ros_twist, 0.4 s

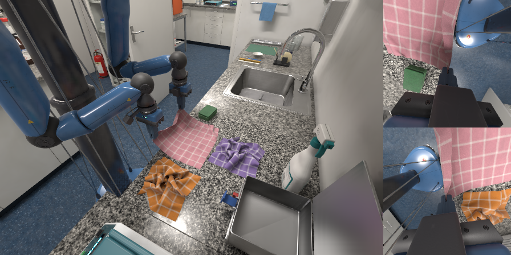R 277 -6 80, 4 -1 -100, 100 -8 4, 2. L 296 226 80, 4 -1 -100, -100 8 -4, 3. Base. Camera 614 -431 580, -28 70 -66, 93 38 1

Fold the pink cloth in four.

right_twist: {linear: {x: 0.039, y: -0.003, z: -0.001}, angular: {x: 0.00, y: 0.05, z: 0.00}}
right_gripper: {position: 0.004}
left_twist: {linear: {x: 0.038, y: -0.003, z: -0.002}, angular: {x: 0.01, y: 0.04, z: 0.00}}
left_gripper: {position: 0.006}
cmd_vel: {linear: {x: 0.000, y: 0.000}, angular: {z: 0.000}}
